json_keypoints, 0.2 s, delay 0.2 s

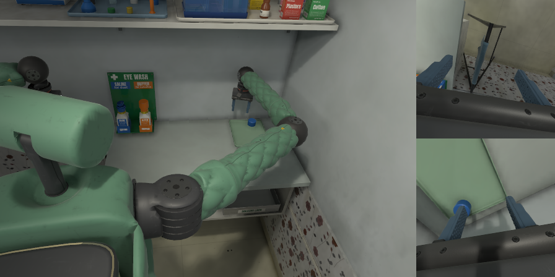R 872 -680 125, 0 1 -100, 34 94 1, 69. L 579 168 323, 0 0 -100, 0 100 0, 110. Camera -353 -207 957, 75 -19 -63, -19 -98 6
{"right": {"points": [872.4, -681.4, 244.8, 856.5, -722.1, 124.4, 887.1, -638.2, 125.1]}, "left": {"points": [578.8, 168.1, 442.8, 578.6, 233.4, 323.0, 578.7, 103.4, 322.7]}}

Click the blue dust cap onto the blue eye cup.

{"right": {"points": [882.4, -760.7, 213.5, 873.0, -804.2, 93.5, 891.6, -716.9, 93.6]}, "left": {"points": [579.2, 168.5, 442.6, 579.0, 233.7, 322.7, 579.0, 103.7, 322.5]}}
